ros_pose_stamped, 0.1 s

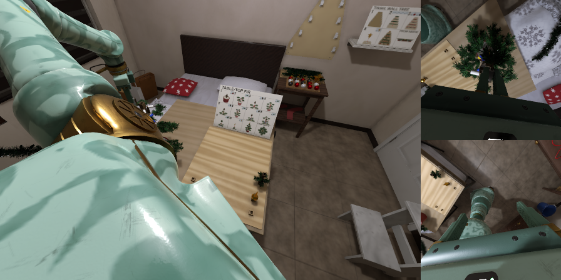R 337 -235 650, 0 0 -100, 0 -100 0, 110. L 91 745 430, -2 1 -100, 15 99 1, 10. Base. Head 56 49. Camera 59 65 819, 37 55 -75, 83 -56 0
right_pose: {position: {x: 0.3370, y: -0.2354, z: 0.6498}, orientation: {x: 1.000, y: 0.001, z: -0.002, w: 0.000}}
right_gripper: {position: 0.1100}
left_pose: {position: {x: 0.0910, y: 0.7447, z: 0.4303}, orientation: {x: -0.077, y: -0.997, z: -0.006, w: 0.013}}
left_gripper: {position: 0.0105}
base: {forward: 0.0000, left: 0.0000, turn_left: 0.000}
head: {pan: 0.982, tilt: 0.847}

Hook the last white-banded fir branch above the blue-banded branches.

right_pose: {position: {x: 0.3376, y: -0.2354, z: 0.6496}, orientation: {x: 1.000, y: 0.001, z: -0.002, w: 0.000}}
left_pose: {position: {x: 0.0915, y: 0.7412, z: 0.4069}, orientation: {x: -0.077, y: -0.997, z: -0.006, w: 0.022}}
left_gripper: {position: 0.0000}
